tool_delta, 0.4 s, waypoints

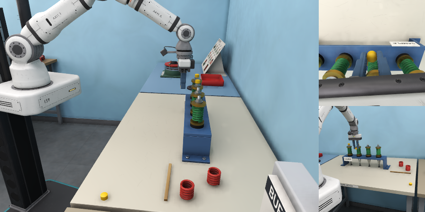R 107 306 991, 0 100 0, 3 0 100, 20. Base. Camera 507, 0 38 92, 100 -1 0

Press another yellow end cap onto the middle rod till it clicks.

R460430446500501510480 B500500500
